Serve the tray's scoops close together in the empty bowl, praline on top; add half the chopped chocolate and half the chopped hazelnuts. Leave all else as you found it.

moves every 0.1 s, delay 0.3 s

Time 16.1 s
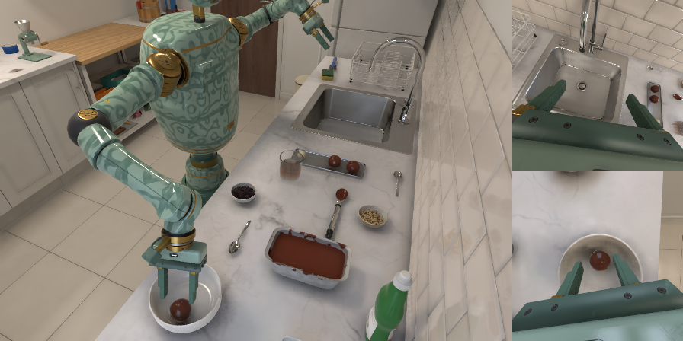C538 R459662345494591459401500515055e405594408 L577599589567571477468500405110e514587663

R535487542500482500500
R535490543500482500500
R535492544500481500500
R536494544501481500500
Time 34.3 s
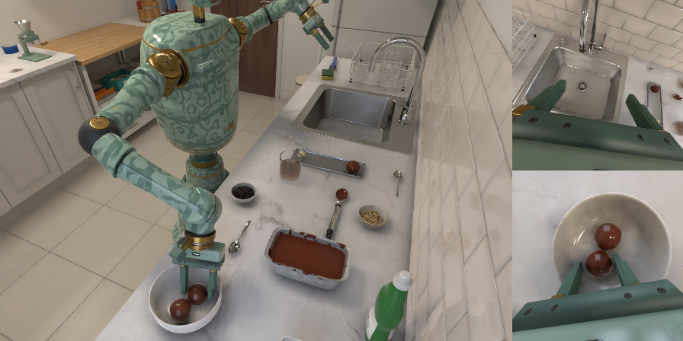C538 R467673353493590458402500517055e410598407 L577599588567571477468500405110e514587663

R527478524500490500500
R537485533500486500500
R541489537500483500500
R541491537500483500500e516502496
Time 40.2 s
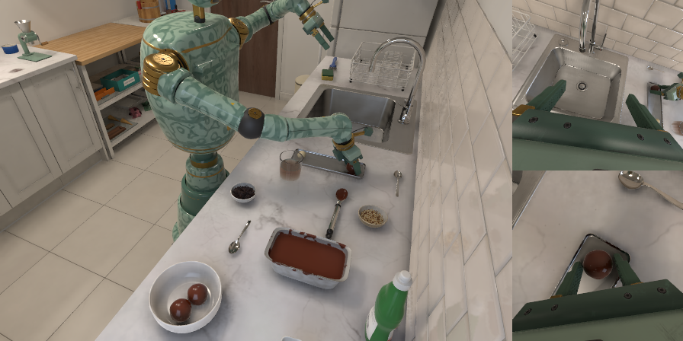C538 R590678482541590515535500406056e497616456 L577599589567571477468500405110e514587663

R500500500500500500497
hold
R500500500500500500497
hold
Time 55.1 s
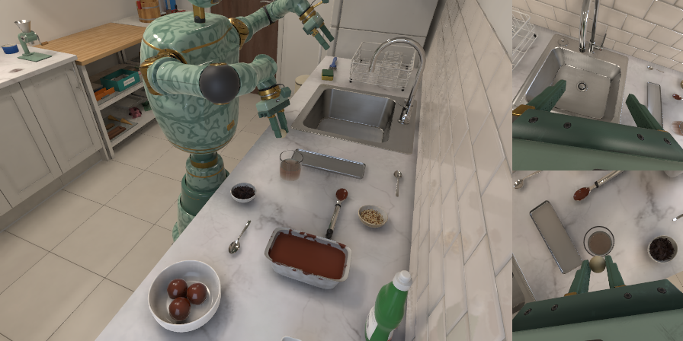C538 R521639476531591474436500423028e480574426 L577599589567571477468500405110e514587663

R474493455
R476497452
R478500450e436513486
R478502449
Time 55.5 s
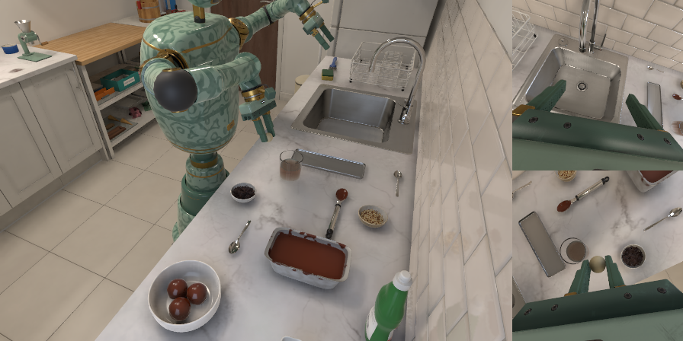C538 R509633459532591475436501423028e457572413 L577599589567571477468500405110e514587663

R478503449
R479503448
R479503447
R478504448
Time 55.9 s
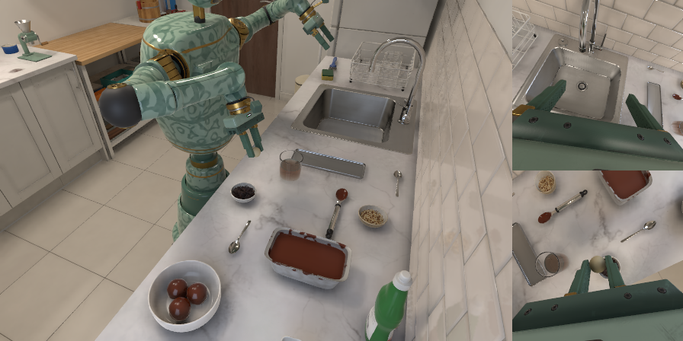C538 R500633437532592475436501423028e429578406 L577599588567571477468500405110e514587663

R478505448
R477506448
R477507449
R477508450e477515512
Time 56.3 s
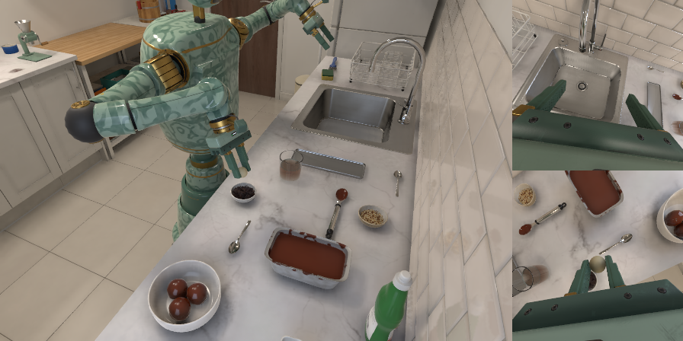C538 R491635415531592475436501423028e406589408 L577599588567571477468500405110e514587663

R476509449e481515511
R475510450
R475511450
R475513450
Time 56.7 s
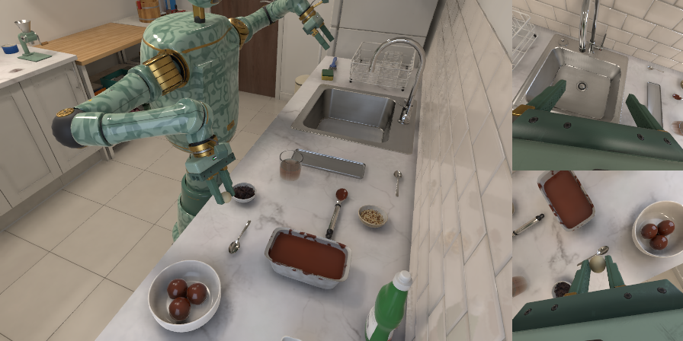C538 R481638394531592475436501423028e393597413 L577599588567571477468500405110e514587663

R475513451e496505503
R474512451
R475511453
R480509463
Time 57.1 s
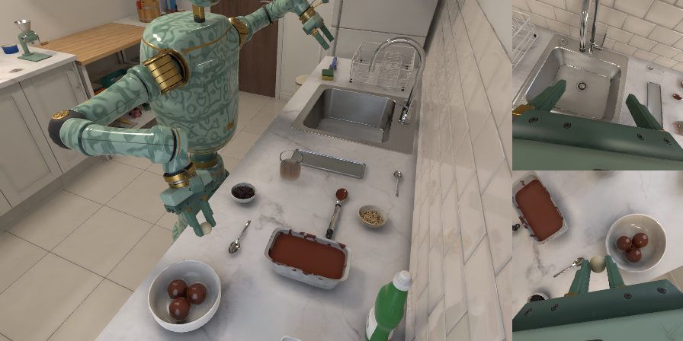C538 R471642372531592475436501423028e389600416 L577599589567571477468500405110e513587663

R486507474
R492503485
R497501494
hold
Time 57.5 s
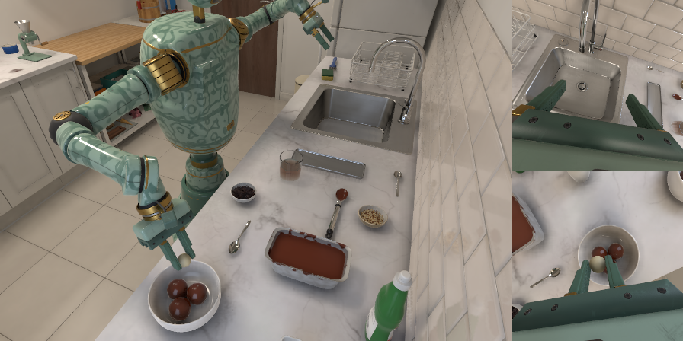C538 R462647355532592475436501423028e389600416 L577599588567571477468500405110e514587663

hold
hold
R498507499
R497516499499500500500
R497526498e499507502
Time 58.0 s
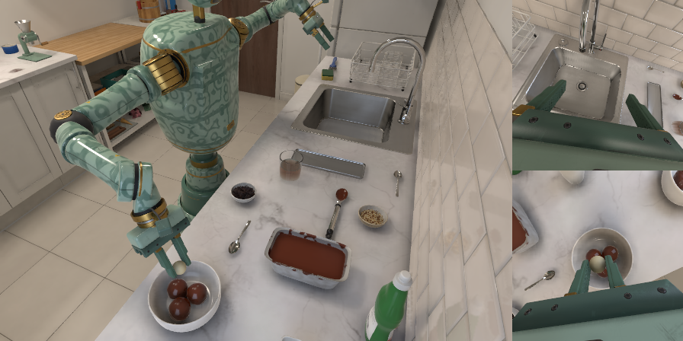C538 R461647352531592475436500423028e390599415 L577599588567571477468500405110e514587663

R497533498
R497531499
R498526500500501500500e502495498
R499520500e504494497
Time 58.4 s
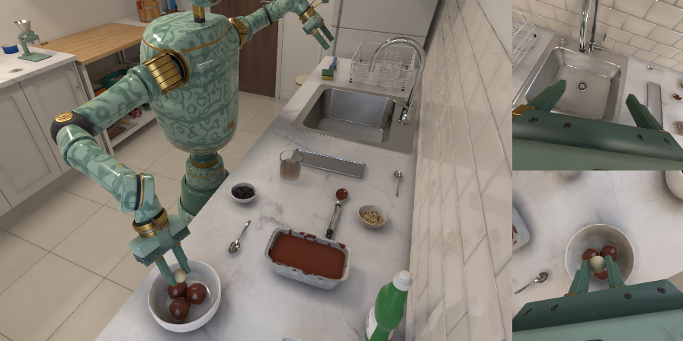C538 R460656351531591474436500423028e390600416 L577599589567571477468500405110e514587663

R500516500e504494497
R500510500e503495498
R499506500500500500506e501497499
R500502500e501497499
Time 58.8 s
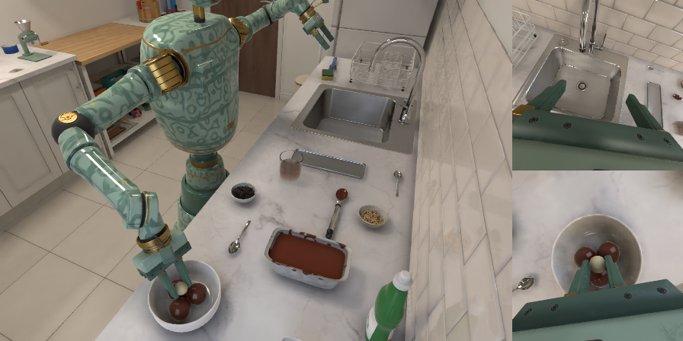C538 R459667351531591474436500424028e391599415 L577599589567571477468500405110e514587663

Re500497500
hold
hold
hold
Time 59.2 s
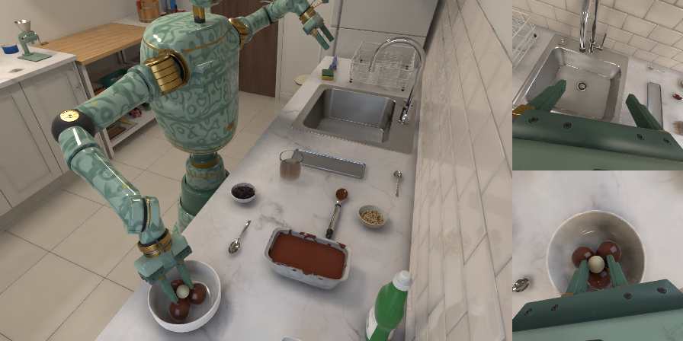C538 R459670351531591474436500424034e393598414 L577599589567571477468500405110e514587663

R500492500
R500483501
R499473501
R500466502
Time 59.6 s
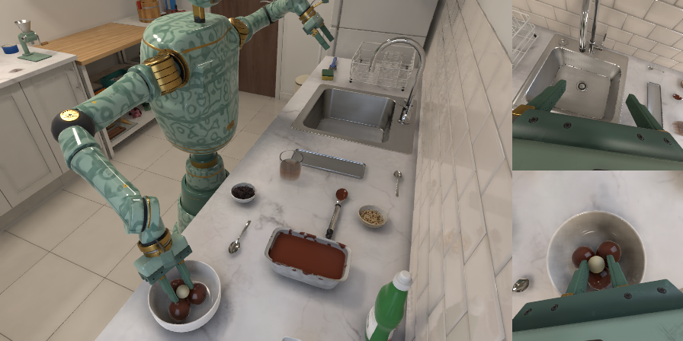C538 R459669351531591474436500424034e393597414 L577599588567571477468500405110e514587663

R502467506500501500500
R504474512499505500507
R508484520499510500500
R511493528499514500506e495504504
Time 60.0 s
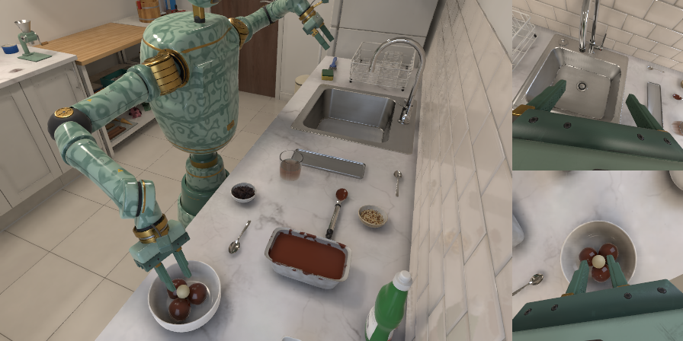C538 R459657352531591473435500424034e390597415 L577599589567571477468500405110e514587663

R513498532498516500500
R513501534498517500506
R513502536498517500500
R513502536498517499506
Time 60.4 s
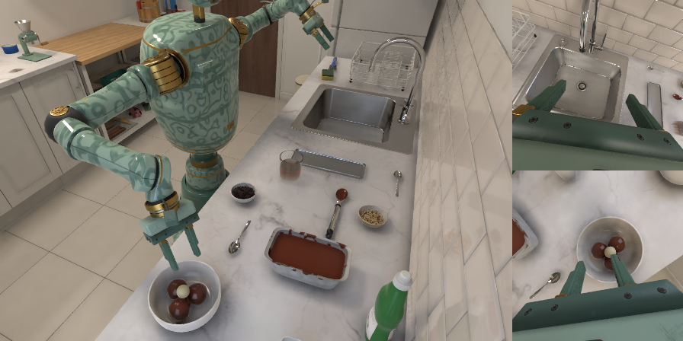C538 R463651361526591467424498435047e387597417 L577599589567571477468500405110e514587663

R513502536498518499500
R513502536498518500506
R513502536498518500500
R513502536498518500506
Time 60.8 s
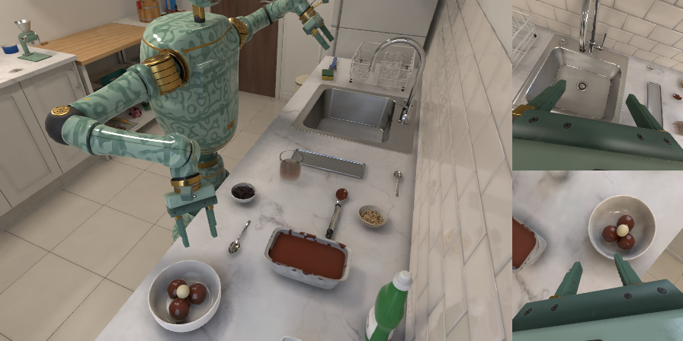C538 R469652377517589457410497457059e388596416 L577599589567571477468500405110e514587663

R513502536499518500500
R512502536499517500506
R512502536498517500500
R512502536498518500506e552490490
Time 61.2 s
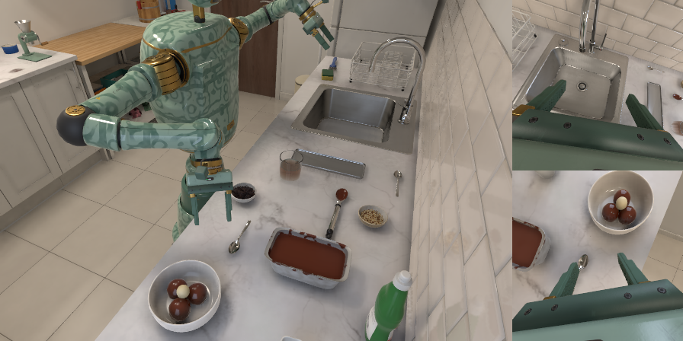C538 R474653393504587451401496483071e399593411 L577599589567571477468500405110e514587663

R513502537498518500500
R513501537498518500506
R512502537499518500500e555491502
R512502537499518500506e554489506
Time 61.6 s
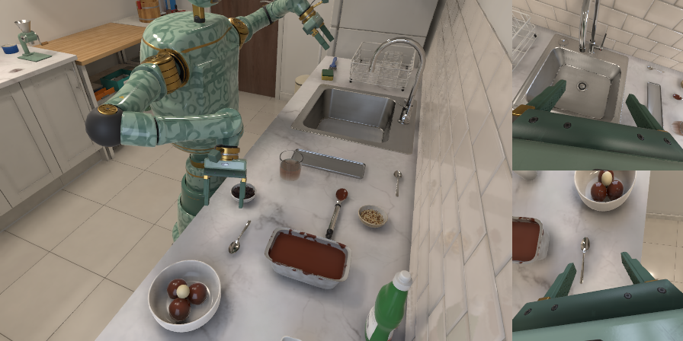C538 R480653409492585448401496510083e418590406 L577599588567571477468500405110e514587663

R513501537498518500500e553491510
R513501537498517500506e552493515
R512501538498517500500e547496517
R512501536498517499503e539501516
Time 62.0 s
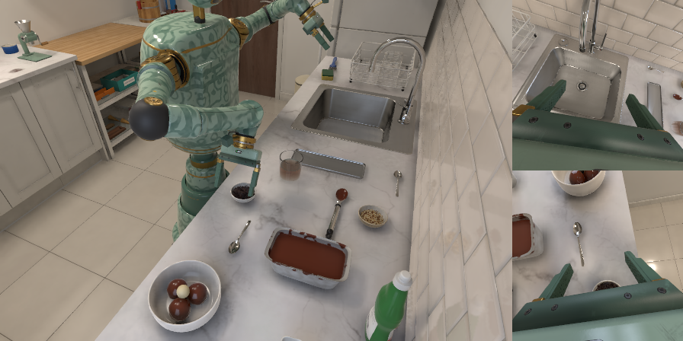C538 R485654425478584450407497536095e443586406 L577599588567571477468500405110e514587663

R509502528499514499500e528506513
R506502519500509500500e518506509
R504500510500505500500
hold
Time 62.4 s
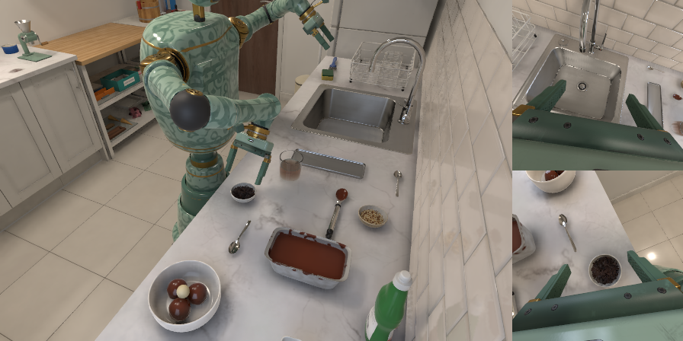C538 R490655441466582454419500559104e463584413 L577600589567571477468500405110e513586663

hold
R499500500
hold
hold
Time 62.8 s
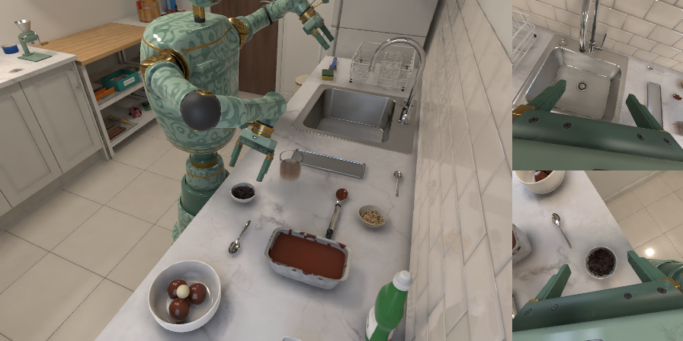C538 R492655445463581456423500564104e469586416 L577599589567571477468500405110e514587663

R500511500
R500523500
R499530499500500499500
R498532497
R496528495
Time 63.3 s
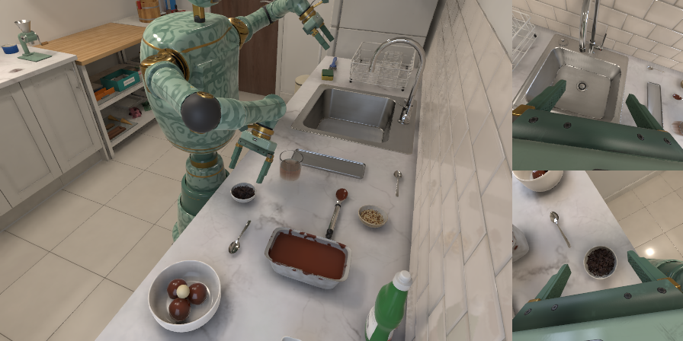C538 R492659445463582456423500564104e469587416 L577599589567571477468500405110e514587663

R495522494
R495515495
R496510497
R498505499
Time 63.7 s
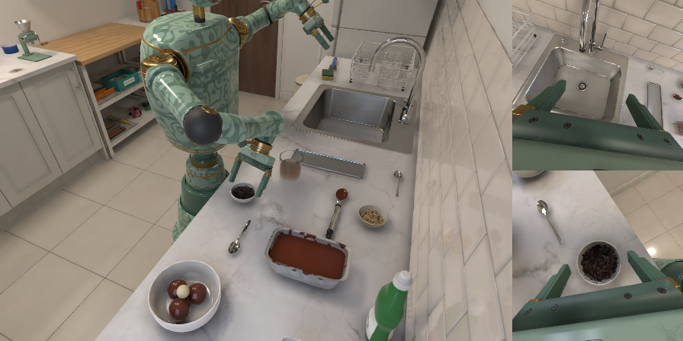C538 R491671443463582456423500564104e469596416 L577599589567571477468500405110e514587663

hold
R500500500
R500500500500500500495
hold
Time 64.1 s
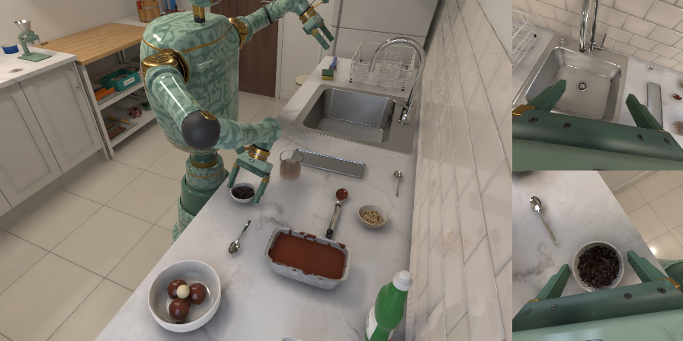C538 R490675442464582456423500564104e468599416 L577599589567571477468500405110e514587663

R499500500500500500495
hold
R500500500500500500495
R500499500
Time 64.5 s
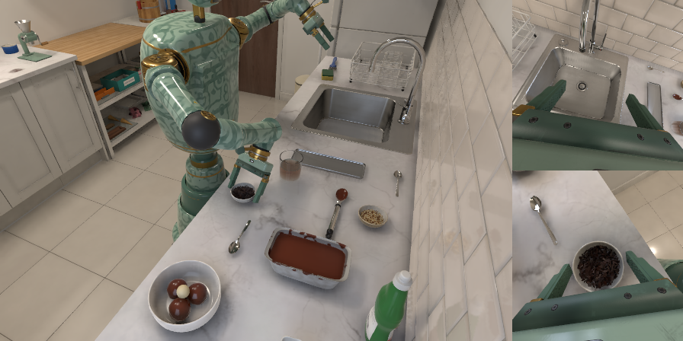C538 R490675442463582456423500564094e468599416 L577599589567571477468500405110e514587663

R500499500500500500495
hold
R499500500500500500495
hold
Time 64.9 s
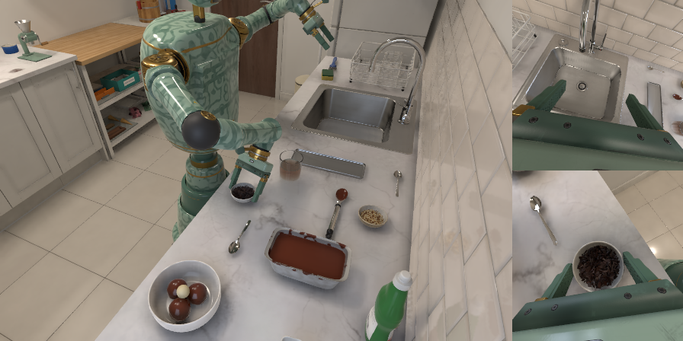C538 R490675442463582456423500564084e468599416 L577599589567571477468500405110e514587663

R500500500500500500495
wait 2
R499493500
R499485500
R500476500
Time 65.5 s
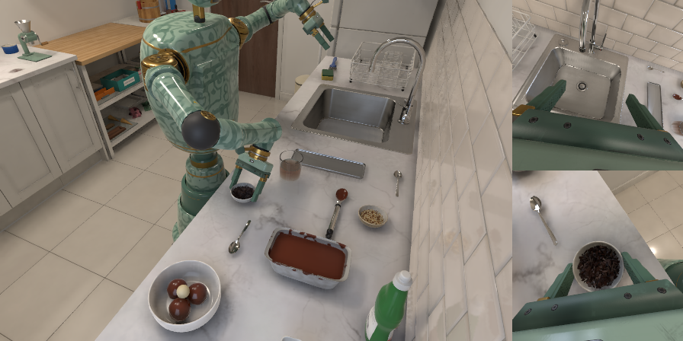C538 R490675442463582456423500564084e468599416 L577599589567571477468500405110e514587663

R500470500
R499469495
R498472488
R496479474
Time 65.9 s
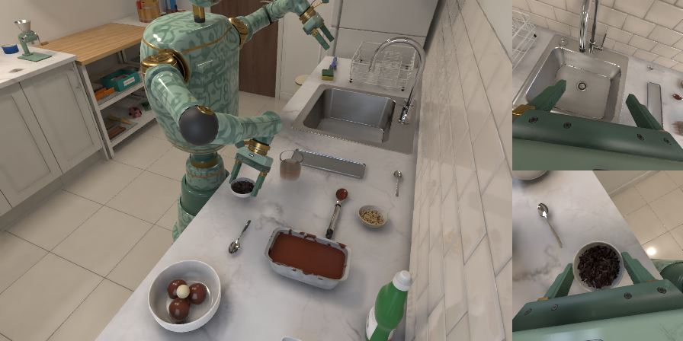C538 R490668442464582456423500564084e467595415 L577599588567571477468500405110e514587663

R495486461
R494490452
R494492448500500500500
R494493446
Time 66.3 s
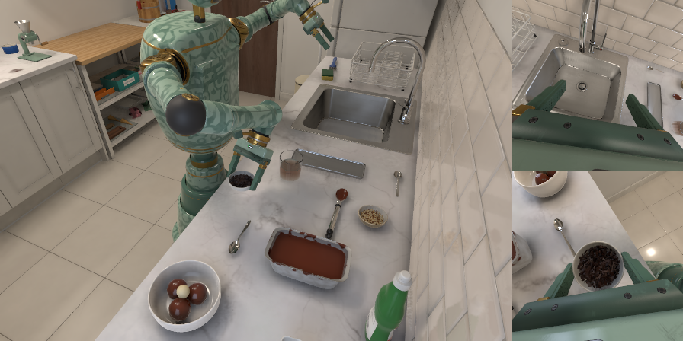C538 R489657434464582456423500564084e461586412 L577599589567571477468500405110e514587663

R494493446
R494493446
R494494446
R494494446
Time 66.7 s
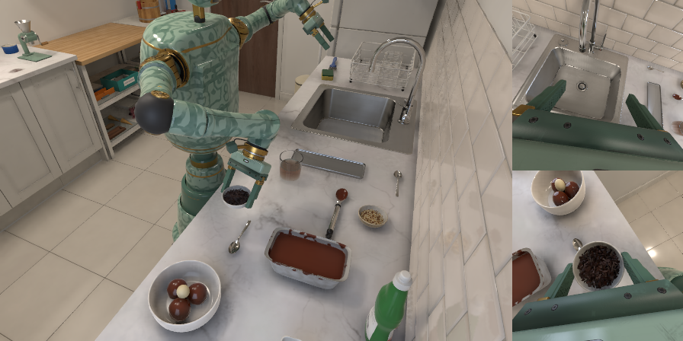C538 R486654411463582457423499564084e446583407 L577599588567571477468500405110e513587663

R494493446
R494492445
R494492445
R494493445
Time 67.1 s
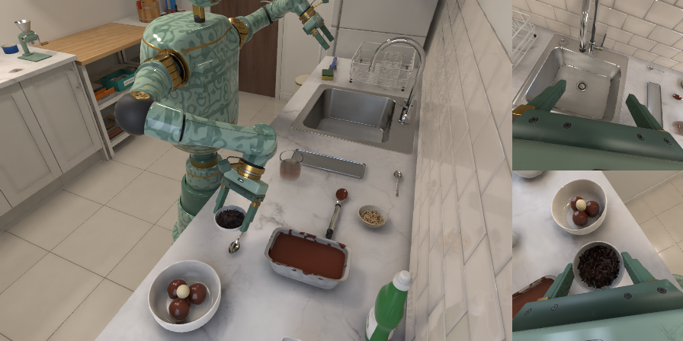C538 R484652388463582457423499564084e436582406 L577599588567571477468500405110e513587663

R494493448
R495494459
R497496471
R499497484
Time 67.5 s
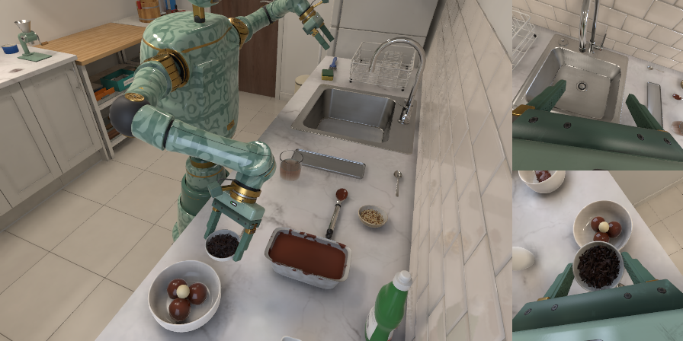C538 R481649365463583457424499564084e433583405 L577599588567571477468500405110e514587663

R500498493
hold
hold
hold
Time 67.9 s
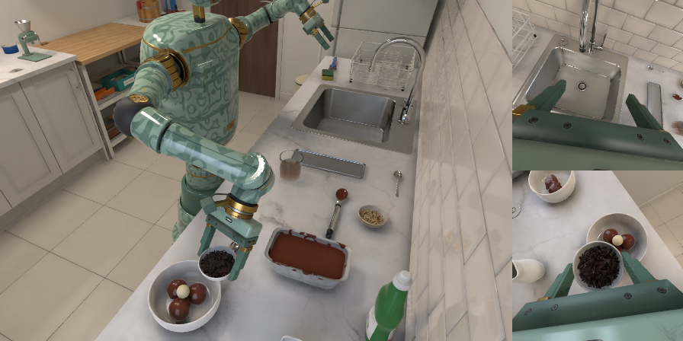C538 R480648354463582457423500564084e435584405 L577599588567571477468500405110e514587663

hold
R499500500
R497503500500500497500
R494507500501500492500
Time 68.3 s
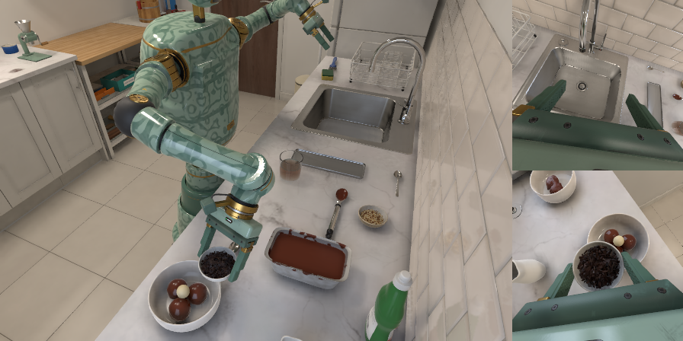C538 R480647354463582456423500564084e435584405 L577599588567571477468500405110e514587663

R490512499502500487500
R488513499503500484500
R491509500503500483500
R495504500503500482500
